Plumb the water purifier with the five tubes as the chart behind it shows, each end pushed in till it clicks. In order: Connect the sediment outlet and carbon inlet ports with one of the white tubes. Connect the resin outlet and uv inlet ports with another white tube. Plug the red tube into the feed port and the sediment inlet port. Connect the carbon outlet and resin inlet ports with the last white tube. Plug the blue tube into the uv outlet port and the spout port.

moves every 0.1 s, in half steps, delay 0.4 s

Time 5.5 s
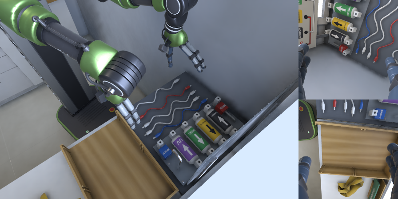C557 R468630325500600500575500434126t500425646i512574647m488574647e410544353 L526630373536588468434548558126t500575645i512426647m488426647e453584437

R491496505 L497498502
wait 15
R490496503
hold
Rt500501500i500499500m500499500 Lt500499500i500501500m500501500
R491512505496502498500t500509500i500491500m500491500 L490508503502500499500t500491500i500509500m500509500
R493538509491504496500t500512500i500488500m500488500e481554516 L480524510503500498500t500488500i500512500m500512500
R488570514484506493500t500511500i500489500m500489500e464610533 L462550518508500498500t500489500i500511500m500511500
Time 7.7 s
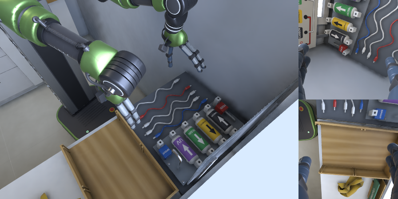C557 R468630325500600500575500434126t500425646i512574647m488574647e410545353 L526630373536588468434548558126t500575645i512426647m488426647e452584437

R476596522478508490500t500510499i500490499m500490499 L446572530511500498500t500489500i500511500m500511500
R461606528474508488500t500511500i500489500m500489500 L433584536512500497500t500489500i500511500m500511500
R449602535473508486500t500511500i500489500m500489500 L426590540514500496500t500489500i500511500m500511500
R440592540474506488500t500512500i500488500m500488500 L421590543517500497500t500489500i500511500m500511500
R431582544475506489500t500511497i500489496m500489496 L419590544517500497500t500489498i500511497m500511497
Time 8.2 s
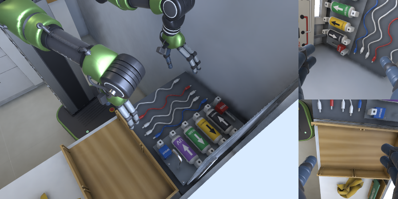C557 R468636326501600496574496433109t500436646i512562647m488562647e407553356 L523634374536588470434547559110t500564646i512437647m488437647e450586438

R423570546476506491500t500511493i500489492m500489492 L418588547518500499500t500489493i500511493m500511493
R416560550477508493500t500512486i500487485m500487485 L417586548516500500500t500488488i500512487m500512487
R411550553476508495500t500512486i500488487m500488487 L416582550516500500500t500488486i500512487m500512487
R406542556477510497500t500511491i500489492m500489492 L412580552517500501500t500489490i500511491m500511491
R400534560478510499500t500511496i500490497m500490497 L411576553520498502500t500489494i500510495m500510495
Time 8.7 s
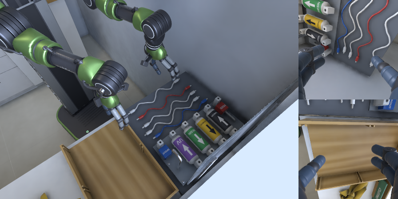C557 R458658333509597477569478431075t500453645i512545646m488545646e388585370 L508653383538590480435542564077t500548646i512454646m488454646e438596445

R395526563479510501500t500510499i500494499m500494499 L409574554521500504500t500490498i500509498m500509498
R391518563480510502500t500506499i500494499m500494499 L409570554521500504500t500494499i500506499m500506499
R388512562480508502500t500501499i500499499m500499499 L410566556521500504500i500502500m500502500
R397506554483506503500t500506497i500495498m500495498 L420554550518500503500t500494497i500504498m500504498
R415502544488504503500t500502500i500498500m500498500 L434542542515500502500t500499500i500501500m500501500
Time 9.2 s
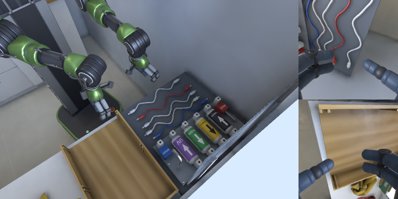C557 R440669344510591460564464432039t500471630i512527631m488527631e365602384 L490671393538592492435533568041t500530630i512472631m488472631e426603453

R443500529t500506498i500496499m500496499 L456526528511500503500t500494497i500505498m500505498
R470500516t500511494i500492497m500492497 Lt500501501i500499501m500499501
Rt500499501i500500501m500500501 L491504505t500496498i500503499m500503499
Lt500502502i500499501m500499501
hold
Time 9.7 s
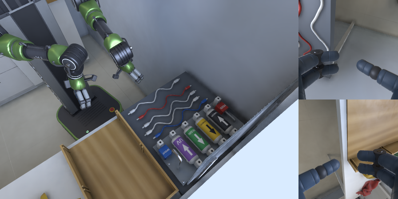C557 R418671356506585448561456434024t500479628i512521629m488521629e341609394 L472684405536593505434521572025t500521628i512479630m488479630e418606459

hold
hold
hold
R497498502 L498498501
L498498501
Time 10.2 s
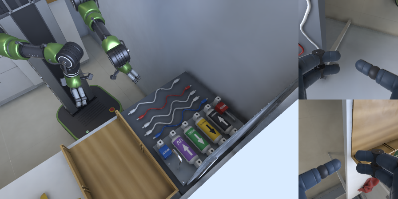C557 R414671358505585447561455434023t500480629i512520630m488520630e338609395 L470686406535593508434519573023t500520629i512480630m488480630e417606459

hold
R499498503
hold
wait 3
B505504499
B513511497
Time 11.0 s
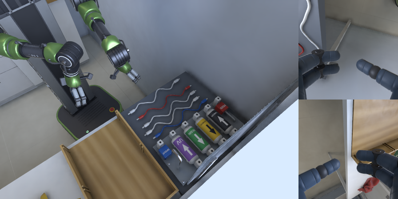C557 R414671358505585447561455434024t500479629i512520630m488520630e337609395 L470686407535593508434519573025t500521629i512480630m488480630e417606459

B522519496
B530525495
B538531493
B543536492
B547539491
B550541490
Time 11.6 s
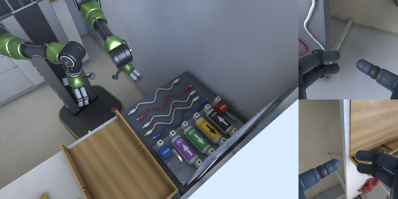C557 R418671357506585447560455434024t500479629i512520630m488520630e344609395 L475685406536593507435519573025t500521629i512480630m488480630e424606459

L497498502 B551542490
B551542490
B549540491
B545538492
B540534493
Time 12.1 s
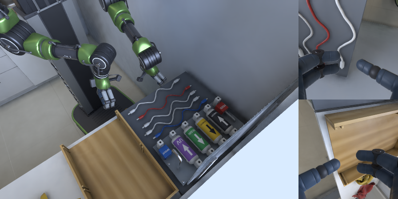C557 R448671354503585447558455432024t500479629i512520630m488520630e373609394 L505686401536593506437519575025t500521629i512480630m488480630e455606455

B533528493
B526521495
B518515497
B509508498
hold
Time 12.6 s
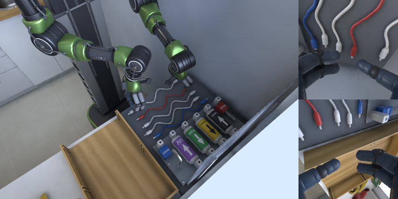C557 R478671350501585447556456430024t500479629i512520630m488520630e404609393 L537686394535593505439519577025t500521629i512480630m488480630e487606451

hold
hold
R500500500
hold
hold
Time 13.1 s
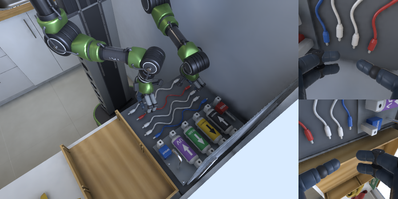C557 R487671348501585447555455429024t500479629i512520630m488520630e413609392 L547686392536593505440519578025t500521629i512480630m488480630e498606450

hold
hold
hold
hold
hold
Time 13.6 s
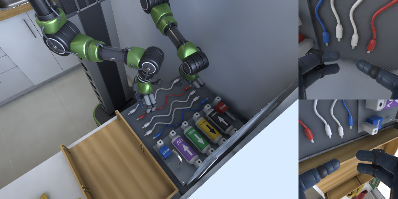C557 R487671348501585447555455429024t500479629i512520630m488520630e414609392 L546686392536593505440519578025t500521629i512480630m488480630e498606449

hold
R501518502504500502500 L501504502
R502538503510500507500 L501510504
R503562505519500513500 L500512507501500502500
R507576503527500520500 L500512510504500502500
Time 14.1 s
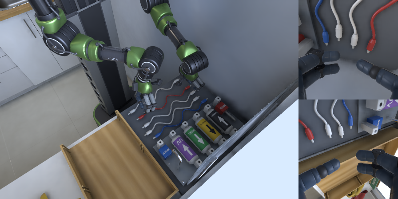C557 R486671348501585447555455429024t500479629i512520630m488520630e414609392 L546686392536593505440519578025t500521629i512480630m488480630e498606449

R509586499533500526500 L500518507509500506500
R509586496537500528500 L502526503511498509500
R507572493531500522500 L504534499510498510500
R505552494523500515500 L505536497509500509500
R502530496 L502526499
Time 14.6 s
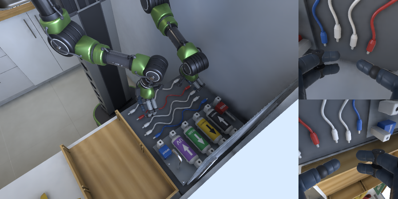C557 R487680349495589455558466426024t500479629i512520630m488520630e420608389 L547688393535593505440518578025t500521629i512480630m488480630e499606449

hold
R497502502 L497502502
R497498502500500500500
hold
hold
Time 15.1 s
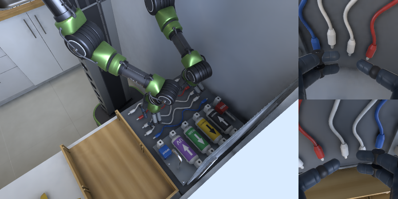C557 R489695348481595474561490421024t500479629i512520631m488520631e438603380 L548695393530595512439509579025t500521629i512480630m488480630e504603441

hold
hold
R500498500 L500500500
hold
hold
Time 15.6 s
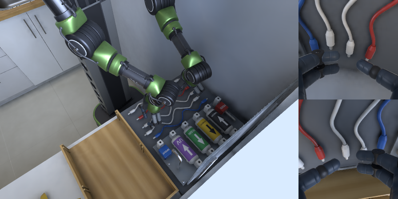C557 R489695348481595474561491421024t500479629i512520631m488520631e439603380 L547695393530595512439509579025t500521629i512480630m488480630e504603440

hold
R496508501 L494510502
R492516503 L488522501
R489522505 L487532502
R489524505500502500500 L491534501
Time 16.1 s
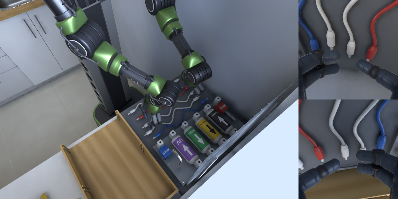C557 R489695348481595474561491421024t500479629i512520631m488520631e439603380 L548696393530595512439509579025t500521629i512480630m488480630e504603440

R491524504 L494530502
R492524503 L497522502
R496522501 L489514513
R498520501 L484506519
R498516501 L486506515
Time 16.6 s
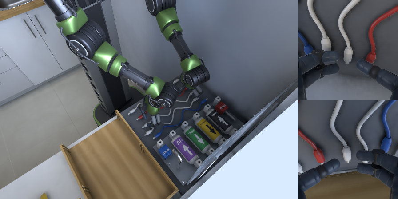C557 R488699348481595474561491421024t500479629i512520631m488520631e440602379 L546700393530595512439509579025t500521629i512480630m488480630e505602437

R497512502 L496508505
R498506501
hold
R500502500
Rt500499501
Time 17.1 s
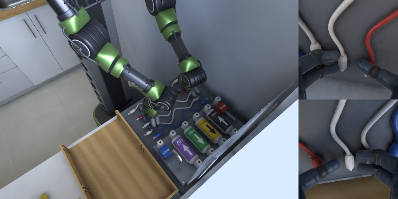C557 R487704348480595474560491421024t500479629i512520631m488520631e443601378 L544704395530595512439509579025t500521629i512479630m488479630e504602438

Lt500501501
hold
Rt500504501i500495500m500495500 Lt500496500i500505500m500505500
hold
Rt500504500i500495500m500495500 Lt500495500
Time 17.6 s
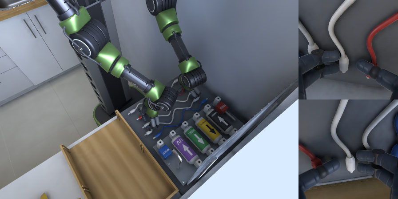C557 R487704348480595475560491421024t500479629i512520631m488520631e444600377 L545704395530595512439509579025t500521629i512479630m488479630e505601437

Rt500504500i500495500m500495500 Lt500496500i500505500m500505500
Rt500504500i500495500m500495500 Lt500496500i500505500m500505500
Rt500504501i500495500m500495500 Lt500496500
Rt500504500i500495500m500495500 Lt500496500i500505500m500505500
Rt500499500i500495500m500500499 Lt500501500i500505500m500499500
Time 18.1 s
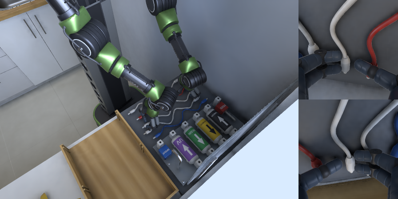C557 R487704348480595475560491421016t500483629i512516631m488515631e444600377 L545705394529595512439509579016t500517629i512484630m488484630e505601436

Rt500501500i500499500m500499499 Lt500497499i500502499m500503499
Rt500508495i500494497m500493496 Lt500489493i500508495m500509495
Rt500516490i500489494m500488494 Lt500482487i500512492m500514492
Rt500520486i500485491m500484491 Lt500481486i500514491m500516491
Rt500517487 Lt500483488
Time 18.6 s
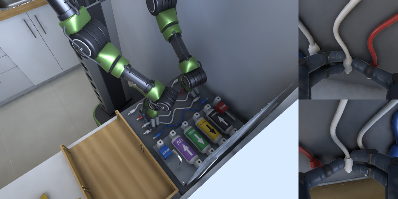C557 R487704348481595474560491421009t500486630i512512631m488512631e444600377 L545704394530595512439509579009t500514630i512489631m488487631e505601437

Rt500515489m500483490 Lt500486491i500513492m500515491
Lt500490495i500510495m500512493
hold
hold
R496486501503506490500 L498482501489492498500
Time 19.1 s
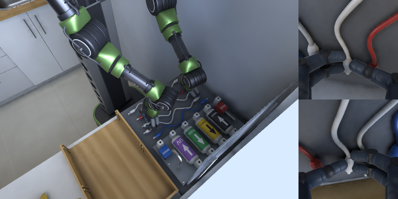C557 R487704348481595474560491421005t500490627i512512631m488513631e444600378 L545705395529595512439509579005t500510626i512489630m488488631e505601437

R496466501503512480500 L500464503476484497500
R494444499503518466500 L500444503460474496500
R497428500503522456500t500514491i500486492m500484490 L498432501448468496500t500488493i500512493m500513492
R502424496503524449500t500515489i500485491m500483489 L498430494442464495500t500486491i500514492m500515491
R513426491503524446500 L502434486439462494500t500485490i500515491m500516490
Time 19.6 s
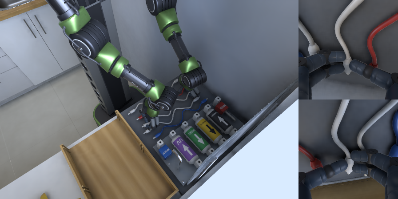C557 R487704348482595475560490420005t500490627i512512631m488513632e443601378 L545704394530595511439510578005t500510627i512488630m488488631e505602438

R526432484503524446500 L509440471438462495500
R535434477503526446500 L512444462439462497500
R546436472502526444500 L517446451439464497500
R554434469502526444500t500514491i500486492m500484491 L520446442439464497500
R565434463501526443500t500514490i500486491m500484490 L526448430439464497500
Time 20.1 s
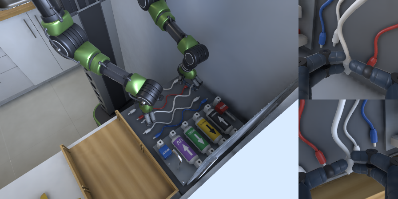C557 R489689347512597478539475411005t500490626i512512631m488513632e417608388 L545690392533592481422538550005t500510626i512489631m488488632e492609464

R574432459499526444500t500515489i500485491m500483489 L532448421437464498500
R584432452499524444500 L538448412438464500500
R590432450500524446500 L542450408441466500500
R593434448500524448500 L547450405445470502500
R593434448501524450500 L551452402448472503500
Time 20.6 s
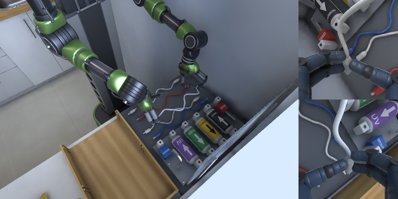C557 R500677341541587475512468406005t500490627i512512631m488512632e411609391 L549679381543579456415552511005t500510626i512489631m488488632e487609470

R594434450501522453500 L553452403451474503500
R594434450499520454500 L557452405452474505500
R595434451500520456500 L562450409455476505500
R594434450500522456500 L566450411455476505500
R595432451500522456500 L573448416456478507500
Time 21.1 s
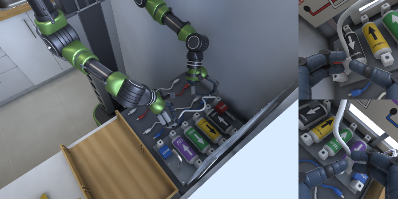C557 R520662330566566465482469407005t500491626i512512631m488512632e414609389 L559668360555557439417546468005t500510626i512488631m488488632e490609466

R591432455500522456500 L576448424457480509500
R576440462500520463500 L569452438463482510500
R556454472499516471500 L557460456470486507500t500486491i500514492m500515491
R533470484500510483500 L535474477t500489494i500511494m500512493
Rt500514491i500486492m500484490 L516486491491496501500t500490494
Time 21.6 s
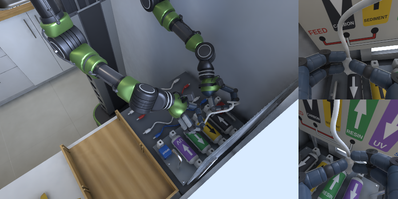C557 R541647318578542453458479412005t500491626i512512631m488513632e423607382 L573658340565538434424527440005t500510626i512489631m488488632e500607454

Rt500511494i500489494m500487493
Rt500510494
hold
Rm500487492
L498498501
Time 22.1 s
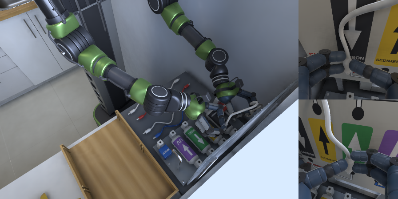C557 R553638312579527445446489417005t500491627i512512631m488513632e429605378 L584650331570528434429511430005t500510627i512488631m488488632e507603445

hold
R498498504
hold
hold
hold
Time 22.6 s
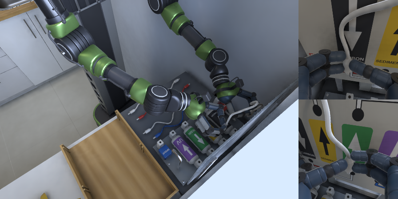C557 R553638312579527445446489417005t500490627i512512631m488512632e430605378 L584650331570528434430510430005t500510627i512488631m488488632e507603444

hold
R500502503 L498502501
R500512503e503514498 L498512501e503512498
R498528501e503530498 L498528501e503530498
R498546501e503546498 L498546501e503544498
R498560501e505550497 L498558501e505550494
R498562501e505552497 L498560501e505550494
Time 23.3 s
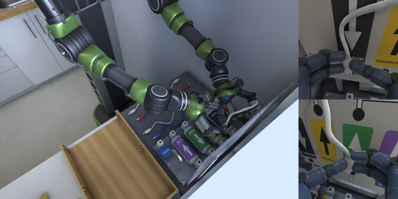C557 R553638312579527445446489417005t500490627i512512631m488512632e429605378 L584650331570528434430510430005t500510627i512488631m488488632e507603444

R498556501e503552498 L498556501e504550495
R498550501e503552498 L498552501e503550498
R498550501e503552498 L497550502e503550498
R498550501e503550498 L497550502e503550498
R498548501e503550498 L498550501e503550498
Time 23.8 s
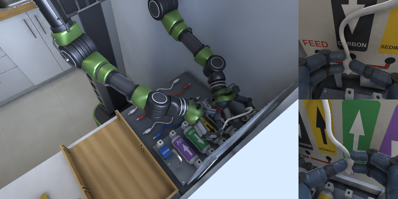C557 R553648312579527445446489417005t500490627i512512631m488512632e430614378 L584660331570528434430510430005t500510627i512488631m488488632e508612444

R498546501e502552499 L498548501e503550498
R498540501e500552500 L498538501e500552500
R498526501e500540500 L498524501e500542503
hold
hold
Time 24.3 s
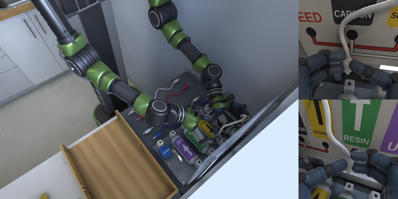C557 R553660312579527445446489417005t500490627i512512631m488512632e430625378 L584672331570528434430510430005t500510627i512488631m488488632e508623444

hold
hold
L498502501
L496506501
L494510502499502498500
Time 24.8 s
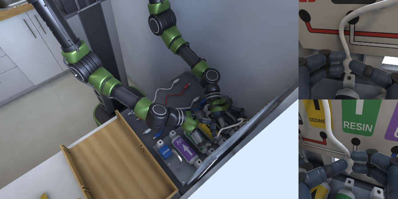C557 R553665312579527445446489417005t500490627i512512631m488512632e430633378 L584677331570528434429510430005t500510627i512488631m488488632e507631444

L494512502
L496512501
L498512501
L498512501
L498512501
L498512501
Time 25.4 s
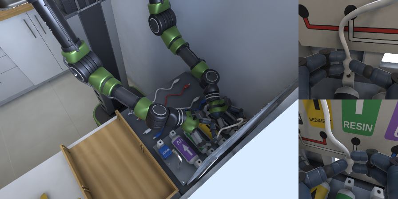C557 R553665312579527445446489417005t500490627i512512631m488512632e430632378 L583679331569527433429510430005t500510627i512488631m488488632e507630444

L497514502t500488493i500512493m500513492
L498516504t500487492i500513492m500514491
L498520504t500485490i500515491m500516490
L498518504t500485489i500515490
L496522505
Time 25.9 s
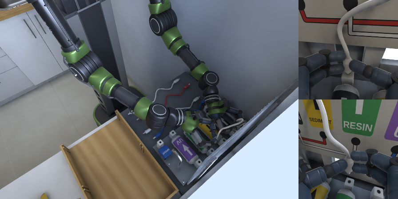C557 R553665312579527445446489417005t500490627i512512631m488512632e430632378 L583681330569527433429510430005t500510627i512488631m488488632e508630443

L496526505m500517489
L497528507
L497530507
L497530507
L496534508
